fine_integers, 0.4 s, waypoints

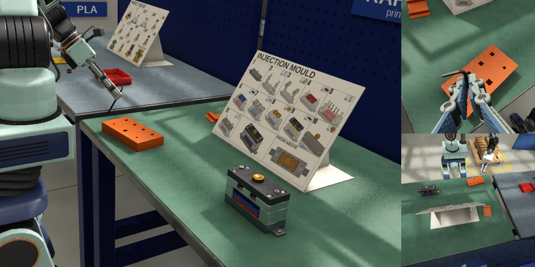R 345 270 128, 54 -38 -75, -35 -91 21, 5. Base. Camera -150 -927 548, 52 76 -39, 84 -54 8
34520,27032,12761,26448,-3838,8981,489,0,0,0

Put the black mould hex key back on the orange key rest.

36427,26804,12665,28793,-2324,3036,2,4,-1,0
